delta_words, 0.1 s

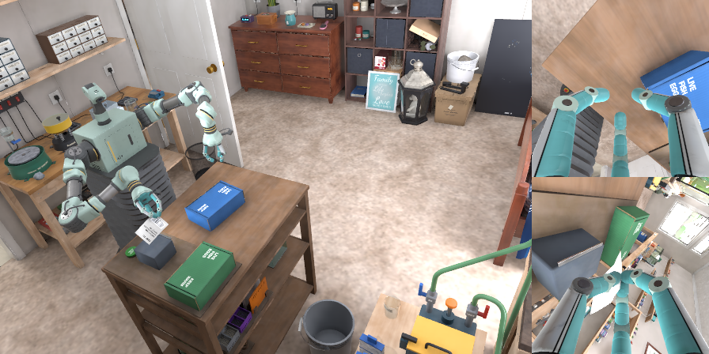R -598 1044 1208, 58 42 -70, 26 -91 -32, 0, tips 0 -7 146, 8 4 146, -3 5 145. L -379 1047 1592, 1 100 -1, 76 -1 -64, 36, tips 0 26 147, 22 -13 146, -23 -13 147. Base. Camera 2053, -8 60 80, 99 13 0

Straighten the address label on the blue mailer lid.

R right 2 down 2 near 1 tipaway 0t500509496i489495494m508492494 L right 2 down 2 near 1 tipaway 0 open 1t500500500i500500500m500500499 B525500500
